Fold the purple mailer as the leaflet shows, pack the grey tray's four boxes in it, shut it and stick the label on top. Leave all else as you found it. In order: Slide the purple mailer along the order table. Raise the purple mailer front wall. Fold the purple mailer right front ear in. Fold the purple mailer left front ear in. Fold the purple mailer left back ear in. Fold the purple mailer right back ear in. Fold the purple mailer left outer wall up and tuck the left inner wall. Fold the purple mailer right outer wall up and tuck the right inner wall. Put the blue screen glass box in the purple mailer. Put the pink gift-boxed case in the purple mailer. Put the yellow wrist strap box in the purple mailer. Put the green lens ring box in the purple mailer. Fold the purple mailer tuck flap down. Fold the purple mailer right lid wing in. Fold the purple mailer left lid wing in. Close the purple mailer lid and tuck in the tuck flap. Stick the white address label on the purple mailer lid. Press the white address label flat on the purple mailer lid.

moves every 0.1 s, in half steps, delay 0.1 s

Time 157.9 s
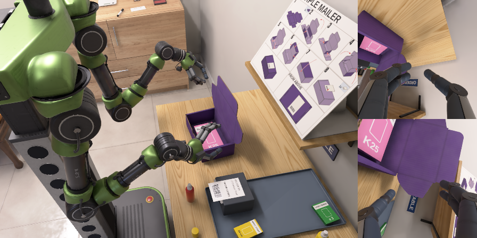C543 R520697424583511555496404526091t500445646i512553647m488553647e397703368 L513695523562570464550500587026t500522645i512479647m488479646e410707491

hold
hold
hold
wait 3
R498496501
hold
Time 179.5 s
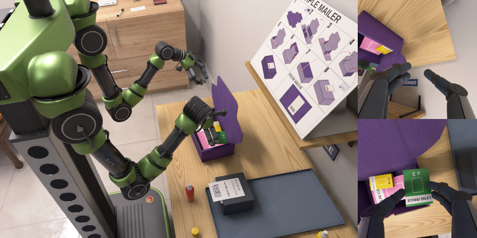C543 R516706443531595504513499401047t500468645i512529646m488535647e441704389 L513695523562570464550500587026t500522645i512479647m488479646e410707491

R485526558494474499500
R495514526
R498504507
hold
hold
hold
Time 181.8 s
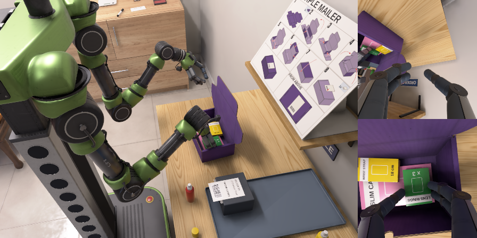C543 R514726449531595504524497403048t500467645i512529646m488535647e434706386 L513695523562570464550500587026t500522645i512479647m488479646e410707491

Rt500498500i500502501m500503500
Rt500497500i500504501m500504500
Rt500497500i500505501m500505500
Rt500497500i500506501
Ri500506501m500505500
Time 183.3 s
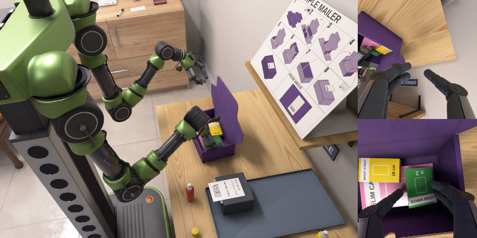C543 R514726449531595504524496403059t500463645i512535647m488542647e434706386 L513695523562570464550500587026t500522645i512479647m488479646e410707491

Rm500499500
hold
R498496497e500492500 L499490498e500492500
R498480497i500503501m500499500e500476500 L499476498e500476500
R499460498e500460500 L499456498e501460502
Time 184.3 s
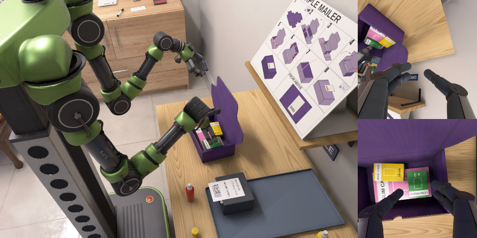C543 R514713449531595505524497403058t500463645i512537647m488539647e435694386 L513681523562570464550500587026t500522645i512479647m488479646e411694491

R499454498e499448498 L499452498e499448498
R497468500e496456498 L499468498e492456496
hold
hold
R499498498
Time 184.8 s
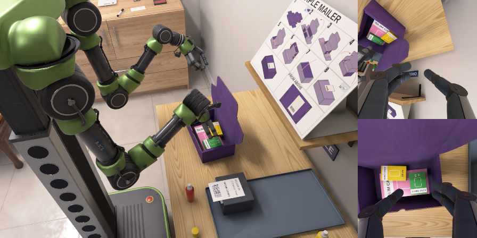C543 R514707449531595505524497403057t500463645i512537646m488537647e434686386 L513675523562570464550500587026t500522645i512479647m488479646e410686491

L499496498
hold
Rt500499500
R497494500496494495500t500508500i500492500m500491500
R497488500492484489500t500512500i500488500m500488500
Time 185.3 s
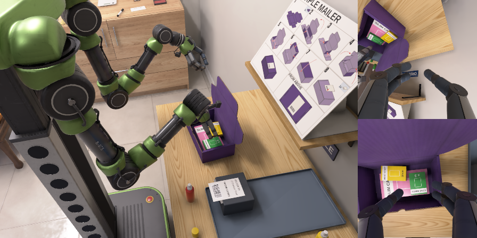C543 R514707449531595505525496403056t500463645i512536646m488536647e434686386 L513675523562570464550500587026t500522645i512479647m488479646e410687491

R498480501483468477500t500512500i500488500m500488500
R500474503475454469500t500501500i500499500m500499500
R500472503467444462500t500504499i500497499m500496499
R501470504465438459500t500503500i500497500m500496500
R501472504464438457500t500503500i500498500m500497500
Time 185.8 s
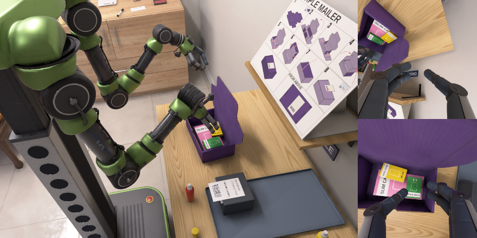C543 R515701450551586501552471420034t500474645i512526646m488525647e434686387 L513675523562570464550500587026t500522645i512479647m488479646e410687491

R501474504464436457500t500505499i500496500m500496499
R504476505463436460500t500502500m500498500
R504476505463436460500i500498500m500498500
R505476506462438461500t500504499i500496499m500495499
R504476505462438461500t500501500i500499500m500499500
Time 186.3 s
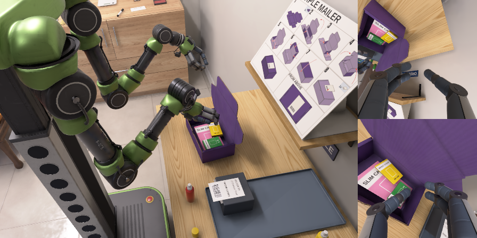C543 R516696451573568510566435462027t500478645i512523646m488521646e431686386 L513675523562570464550500587026t500522645i512479647m488479646e410687491

R504476505460436462500t500499500
R504476505458436464500m500502501
R505476506458436464500t500498501
R506474505457436465500m500501500
R505474506453436467500
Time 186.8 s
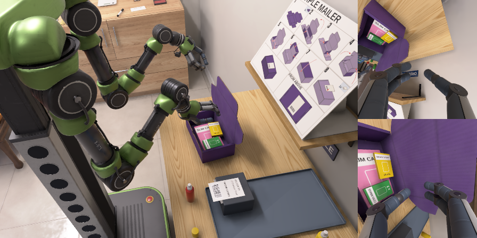C543 R518690453580552530550415515028t500477645i512522646m488522647e429686385 L513675523562570464550500587026t500522645i512479647m488479646e410687491

R505470506452438468500
R505470506451438471500
R506468508450440472500
R506466508448440474500
R506464508447440475500
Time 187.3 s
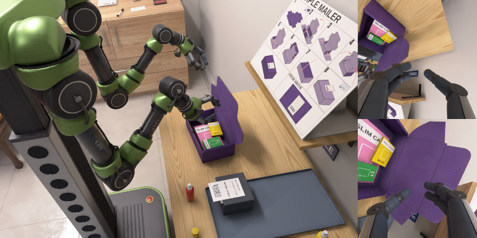C543 R519684455573549547513422562028t500477646i512522646m488522646e430686386 L513675523562570464550500587026t500522645i512479647m488479646e410687491

R506462508447440475500
R506462508445440476500
R504462509444442474500
R504462509442442475500
R506464511442444475500
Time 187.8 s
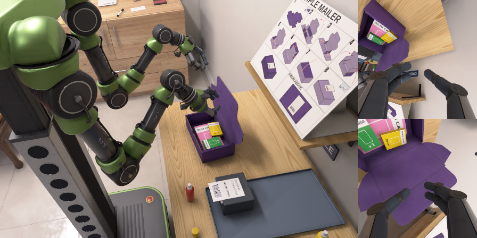C543 R521676458559559555467456583028t500477646i512522646m488522646e434685390 L513675523562570464550500587026t500522645i512479647m488479646e410687491

R507462510441444477500
R508464511441444477500
R508464511441444477500
R511466512441446477500 L496508491497496502500
R514468512441446477500 L494524475493488508500
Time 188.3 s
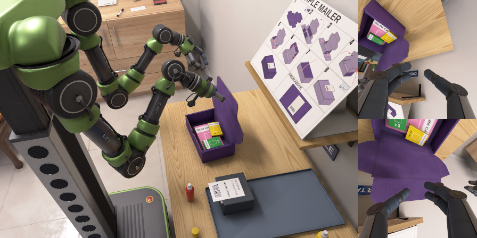C543 R523669461548573548429501571028t500477646i512522646m488522646e439683397 L513675523562570464550501587026t500522645i512479647m488479646e410687491

R517470513441446477500 L489548451488478514500
R518472514441446477500 L484574427483468520500
R521476515439446475500 L478590412479460523500
R523478515441446474500 L476598406478456524500
R526480518441446474500 L476600406479456523500
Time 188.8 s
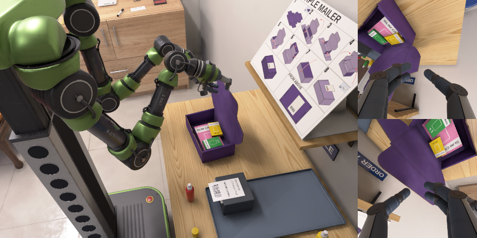C543 R527663464546583531412539528028t500477646i512522646m488522646e444681403 L510691508560574469527518595026t500522645i512479647m488479646e399687485

R529484519439446475500 L477600405481456521500
R527486517445452476500 L479592414484458519500
R522490513456462480500 L481574430488466514500
R513492508469474485500 L487550452492476509500
L491526474
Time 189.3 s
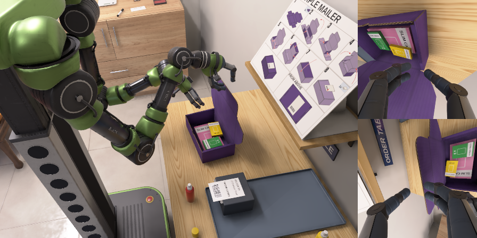C543 R533661467552584515418554481028t500477646i512522646m488522646e446679406 L506709492558578478496530595026t500522645i512479647m488479646e392686486

R500498500495494496500
hold
hold
hold
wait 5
R495512496499500506500t500501499 L499516498t500498500i500502500m500501500
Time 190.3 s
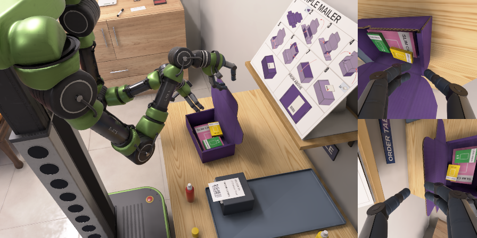C543 R533661467553584515419555478028t500477646i512522646m488522646e446679406 L505711491558579478494531595026t500522645i512479647m488479646e391686486

R492526496497500512500t500506498i500497499m500496499 L499534498t500495498i500505498m500504499
R492540496494500522500t500504500i500498500m500497500 L499554498t500498499i500503499m500502499
R498546497492500526500t500504500i500496500m500496500 L499562498t500492498i500507498m500506499
R502542499493500528500t500503501i500497501m500496501 L499552498t500498501i500503501m500503501
R502534499493500525500t500504500i500497500m500496500 L499534498i500503501
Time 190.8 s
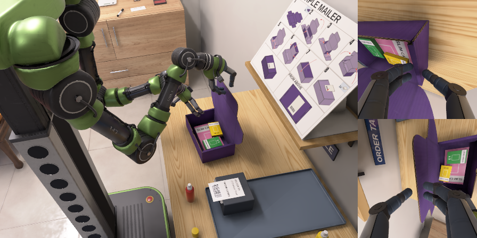C543 R533669467540591511412541475019t500482645i512519646m488518647e449678407 L506721491558579478494531595014t500516644i512485645m488484646e389686486

R500518500t500504500i500496500m500495500 L499516498t500499502i500502501m500503501
R496508498499500506500t500504500i500495500m500495500 Lt500497501i500504500m500505500
R486504495504500485500t500504500m500495500 Lt500496500i500505500m500505500
R476502491509500468500t500504500i500496500m500495500 Li500505500m500505500
R467504489511500455500t500504500i500495500m500495500 L496502498t500500499i500501500m500505500
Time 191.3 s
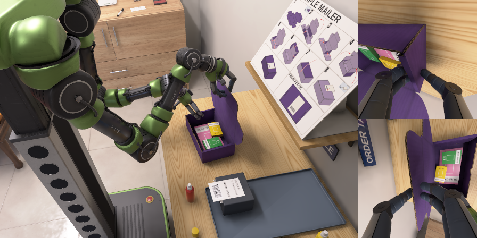C543 R531672467541591511413542476007t500488645i512513646m488511647e446680405 L506723491558579478494531595009t500514646i512488647m488488647e389686486

R463504487513500451500t500504500m500495500 L498506497t500498499i500502499m500501499
R463506487513500451500t500499500i500496500m500499500 Lt500490496i500508497m500507497
R465510489514500452500i500495500 L499504498t500482492i500514494m500512494
R465512489514500452500i500498500 Lt500479490i500517493m500516493
R465512489514500452500t500511496i500496498m500493497
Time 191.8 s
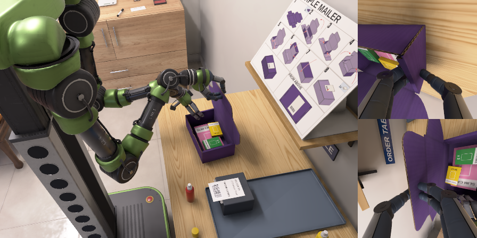C543 R525673465570569519434572482006t500485646i512508647m488509647e429686388 L506724491558579478494531595005t500512644i512490646m488490646e389686486

R466514490511500455500t500520491i500491495m500488495 Lt500482491i500516492
R470518493509500458500t500525488i500486493m500484493
R474520492509500461500m500483492
R478524494512500462500t500521489
R486536495512500456500i500486493
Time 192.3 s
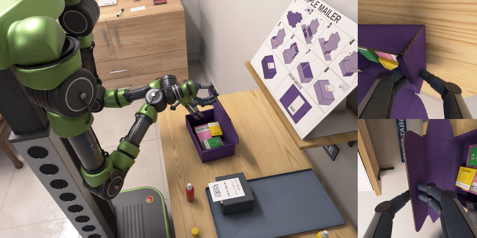C543 R519675463587543524459590489001t500490645i512508646m488508646e420687375 L506724491558579478494531595004t500511644i512490646m488490646e389686486

R496550498513500451500
R506562501513500451500
R514566505512500456500i500490496m500487495
R520564507510500466500
R523560508507498475500t500518491i500489495m500486494
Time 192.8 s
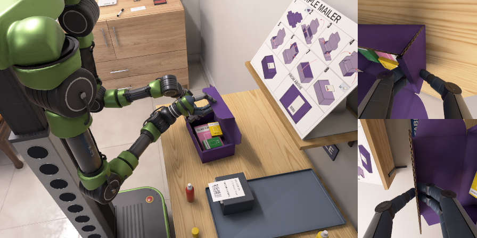C543 R519686463596510526491600497000t500492643i512507645m488506646e420687375 L505724491558579478494531595004t500512644i512490646m488490646e389686486

R519542506t500517492i500487494m500485493
R510524503501500494500
hold
R503506500t500516493i500485492m500484491
hold
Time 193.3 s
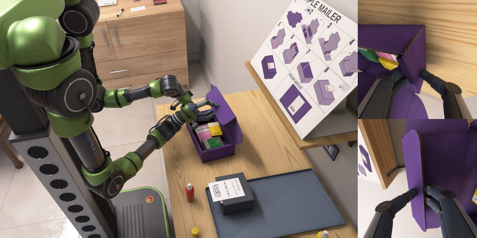C543 R522690464596503526498600499000t500493643i512508646m488507647e422687378 L505724491558579478494531595004t500512644i512490646m488490646e389686486

hold
R497500500500500500500
hold
Lt500483492i500516492m500516492
hold
Rt500515494m500483491
Rt500510496i500489494m500488494 Lt500488495i500512495m500511495
Rt500503499i500497499m500496499 Lt500496499i500503499m500503499
Rt500499500i500501500m500501500 Lt500501500i500499500m500499500
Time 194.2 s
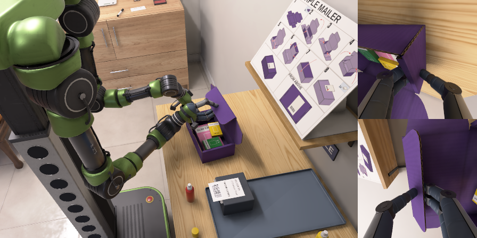C543 R521690464596502526498600499000t500493643i512508646m488507647e422687378 L505724490558579478494531595005t500512644i512490646m488490646e389686486

Rt500498500i500502500m500502500 Lt500502500i500498500m500498500
Rt500497500i500503500m500503500 L500502500498500501500t500503500i500497500m500497500
Rt500497500i500506500m500505500 Lt500504500i500495500m500495500
Rt500491500i500509500m500510499 Lt500508501i500492500m500492500
Rt500490500 Li500494500m500494500
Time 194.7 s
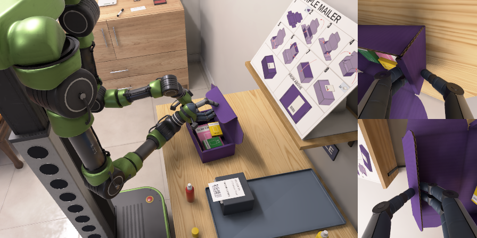C543 R521690464596502527498600499012t500484645i512514647m488513647e422687378 L506725490557579478494531595016t500518645i512484647m488484646e389686486

Rt500490500 Lt500503501i500496500m500496500
Rt500494500m500503500 L497498500
R499496498t500496500i500502500m500502500 L497494500t500501500i500498500m500498500
R486484495501500502500 L496482501t500501500
R468472491t500501501 L494464502
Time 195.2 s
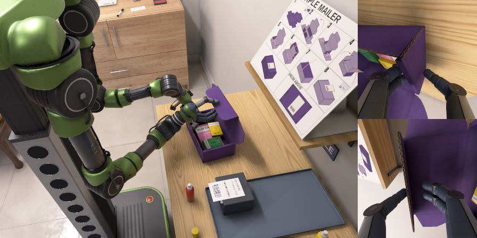C543 R521690464596503526497600499030t500472645i512519647m488519646e422687377 L505724491557579478494531595025t500522646i512480647m488480646e389686486

R444464484 L488440507
R433464473502500506500t500501500i500498500m500499500 L483426510502504499500
R451478444507504527500t500507497i500493498m500494498 L487434519502514496500
R482496419514506552500t500507497 L497452527502526493500t500501500
R510508408519508566500t500509497i500495498 L509468533503534490500
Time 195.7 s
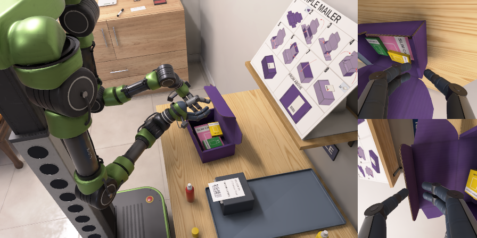C543 R511685455595516525483598503021t500477644i512515645m488516645e416686365 L503711494557578474501531595026t500522646i512479647m488479647e389686485

R522514412520508567500t500500502i500507502m500506502 L515474534502536489500
R528516423520506565500i500508502m500507502 L516476535503536488500
R531516430519506560500 L516478535505536486500i500499500m500499500
R534514438520504555500 L516478535505534486500
R536512444521504552500 L518478534504534485500
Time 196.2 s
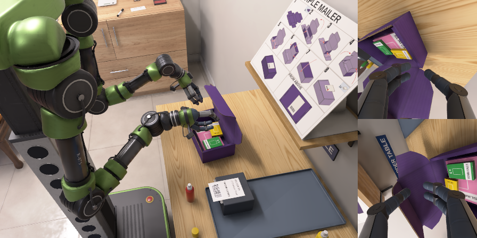C543 R518689438579555526440578518027t500477646i512521647m488521647e408684361 L507706501555574461530527592027t500523646i512478647m488478647e393686483

R536510448522502546500m500501500 L518478534505534484500
R538510450522500543500 L518478534505534484500
R537510453522498541500 L518478534507534482500
R538508454524496539500 L518478534507534482500
R541508455524494539500 L519478533509534481500
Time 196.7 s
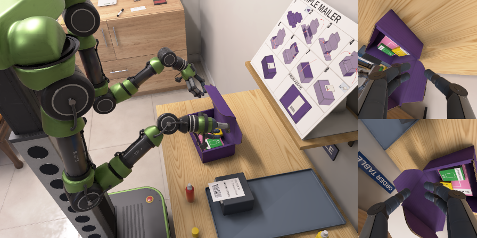C543 R526692427558573537418550528027t500477646i512521647m488522647e408686369 L511701508552569450555518581028t500523646i512478647m488478647e400687485

R544510458526490538500 L519478533509534481500
R548510460529486536500 L521478532509536478500
R553510464533480535500 L521478532509534478500
R558510467536474536500 L520482527506530481500
R561510472539470533500 L515486521504522485500
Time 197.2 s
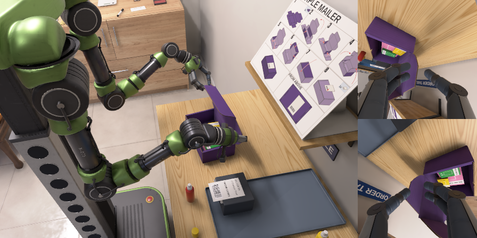C543 R537695419531575559405519526027t500477646i512521647m488522647e423687378 L516697515547565441576504565028t500523646i512478647m488478647e408687490

R555506477536470528500 L508490511503512490500
R543504481531476522500
R523500488519484513500
L497498500
L497498500500500500500
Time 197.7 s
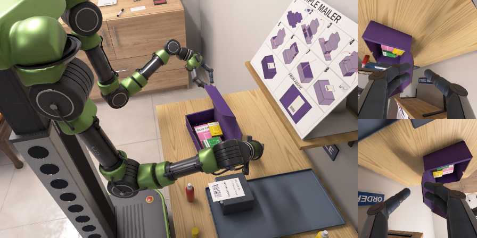C543 R545696416509564576401500511027t500477646i512521647m488522647e440685377 L517696516547564439579500561028t500523646i512478647m488478647e410687492

hold
R498498501
hold
Rt500501500i500499500m500499500 Lt500499500i500501500m500501500
R498498514t500503499i500498499 L503500488t500497499i500502499
R494498536t500508497i500494498m500494498 L507500470t500492497i500506498m500506498
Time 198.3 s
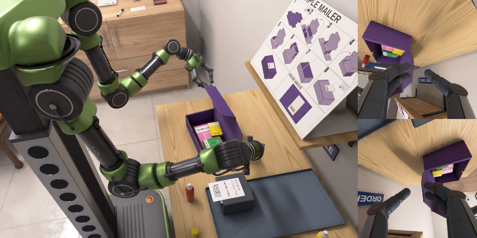C543 R545696416509564576401500511027t500478646i512521647m488521647e440685377 L517696517547564439579500561027t500522646i512478647m488478647e410687492

R488498558t500505500i500495500m500495500 L515500449t500495500i500505500m500505500
R484500569 L519498434
R481500566t500501502i500497501m500497501 L517498435t500499502i500503501m500503501
R483498555t500504500i500496500m500496500 L513498443t500497500i500504500m500504500
R488498534t500505500i500495500m500495500 L507498462t500495500i500505500m500505500
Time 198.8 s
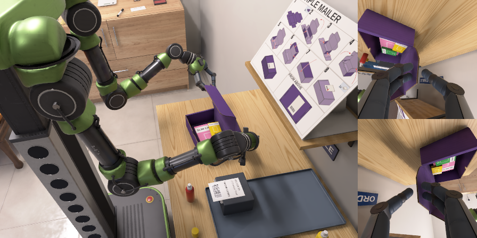C543 R542696429509564576401500511015t500483646i512515647m488516647e438686379 L521696505546564439579500561016t500517646i512484647m488484647e408687489

R493498518t500505500i500495500m500495500 Lt500495500i500505500m500505500
Rt500505500i500495500m500495500 Lt500495500i500505500m500505500
Rt500505500i500495500m500501500 Lt500495500i500505500m500505500
R494500499500510500500t500503500i500495500m500501500 L493500498500486500500t500499500i500505500m500501500
R486500498500530500500t500499500i500495500 L488500494500468500500t500501500i500505500
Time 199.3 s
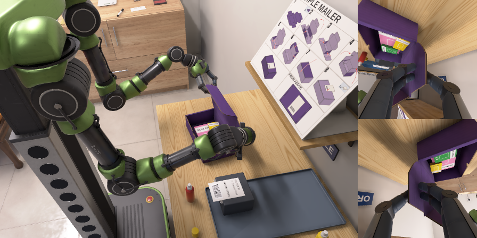C543 R542696432509564576401500512003t500490646i512509647m488512647e437686380 L522696502547564439579500561004t500511646i512491647m488489647e407687488

R479500498500546500500t500505497i500497498m500494498 L481500491500452500500t500498499i500501500m500503499
R474498499500556500500t500513493i500492495m500488495 L479500488500444500500t500489495i500505497m500509497
R476498501500556500500t500521489i500487493m500483493 L478498487500444500500t500481491i500510494m500515494
R475498503502554503500m500483493 L481498484497448500500t500478488i500513493m500518492
R478498507504550505500 L484498482494450502500
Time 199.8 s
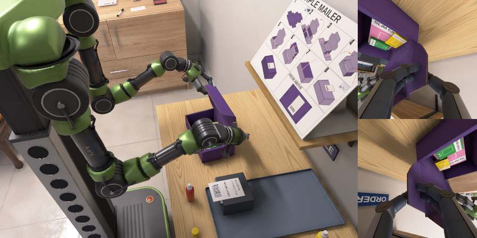C543 R538696432534565568411500545000t500491645i512505645m488511646e424687378 L518696500565565459553501585000t500509645i512496645m488489647e393686484

R478498507504550505500 L486498481494450502500t500480490m500518492
R478498511506548505500t500519490 L487498479492452503500t500481490
R479498513506544505500 L489498478491456502500
R479498515509540506500 L492498479490458500500
R482498516510540507500 L493500478488460501500
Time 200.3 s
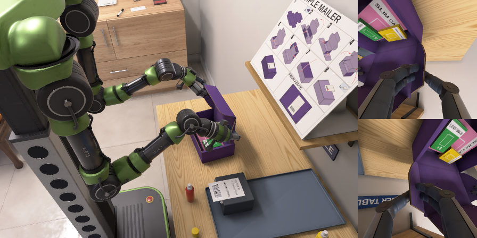C543 R534696433553564555432494573000t500492644i512504645m488510646e420687377 L516696497574564481520506598000t500508644i512496645m488491646e389686486

R481498521513538508500 L495500474486462498500
R483500527516534508500 L499500468482466499500
R474508522518526497500 L488508467486474488500
R459520508517514480500 L470518473494486475500t500482491i500513493m500514493
R450528497513504471500i500486493m500488494 L456528478503496468500
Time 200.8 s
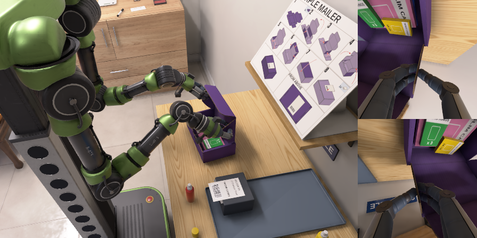C543 R530697437565560546453485587000t500492644i512506646m488508646e419687375 L515696492580560494495515599000t500508644i512494645m488493646e387686489

R452528493510498470500 L455528483506502468500i500516492m500513494
R462528493509496476500 L462528486505504474500
R471532494509496478500t500517492i500484492 L472532489503504478500
R476534495509496478500 L476534491505504479500
R476538495507496480500 L478538491505504479500
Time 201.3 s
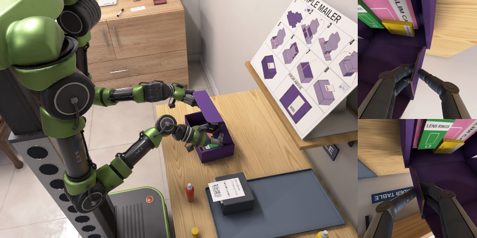C543 R522701435576541550450488586000t500493644i512506646m488508645e407685364 L507701489591541496498512599000t500507644i512493646m488493646e372681494

R479540495507496480500 L480540493505504479500
R480542497506496481500 L482542493505504479500t500484493i500518491
R483548497506496478500 L484548495506504478500
R483558497507498475500t500516492i500483490 L484558495508502474500
R486554498506498478500 L488554494506502478500
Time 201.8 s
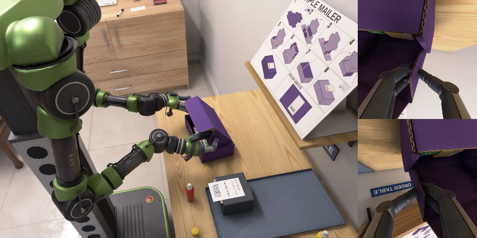C543 R517708434581524554446492584000t500493643i512507647m488508645e403683358 L502708488597524496502508600000t500507644i512493647m488493646e367679498

L494536495i500518489
R498518501
R501510502
hold
Rt500515493i500481489 L503506500500500503500
